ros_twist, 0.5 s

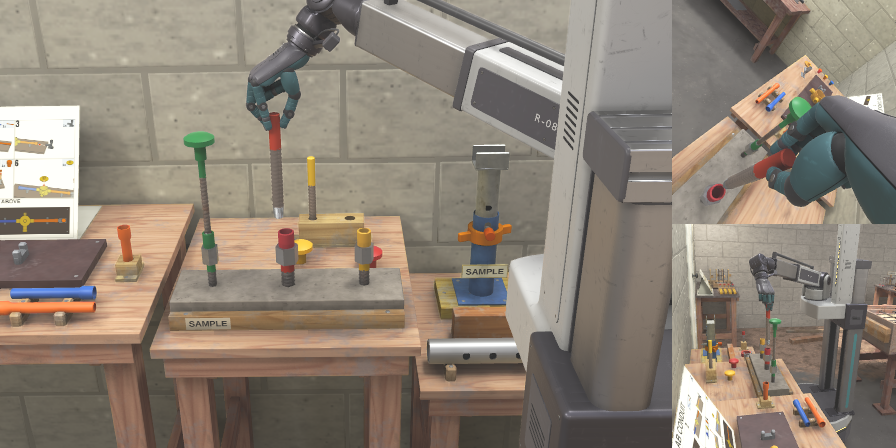R 499 562 1138, -1 -1 -100, -15 99 -1, 13, tips 15 33 122, 24 60 122, 6 61 122, -8 28 65, -17 31 56. Base. Camera -830 449 1566, 90 1 -43, 0 -100 -2

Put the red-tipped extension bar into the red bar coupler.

twist: {linear: {x: -0.004, y: -0.012, z: -0.012}, angular: {x: 0.00, y: 0.00, z: 0.00}}
gripper: {position: 0.000}
thumb: {thumb_x: 0.000, thumb_y: 0.000, thumb_z: 0.000}
index: {index_x: 0.000, index_y: 0.000, index_z: 0.000}
middle: {middle_x: 0.000, middle_y: 0.000, middle_z: 0.000}
ring: {ring_x: 0.000, ring_y: 0.000, ring_z: 0.000}
little: {little_x: 0.000, little_y: 0.000, little_z: 0.000}
cmd_vel: {linear: {x: 0.000, y: 0.000}, angular: {z: 0.000}}
